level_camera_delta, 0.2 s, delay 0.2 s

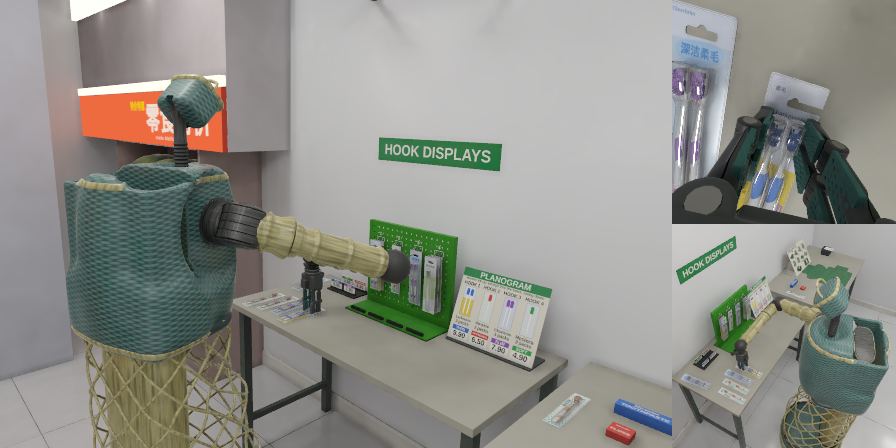R -88 777 1960, 0 100 0, 68 0 -73, 34. Base. Camera 798, 0 21 98, 100 -2 0

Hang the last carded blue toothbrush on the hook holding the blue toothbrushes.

R501495500500500500497
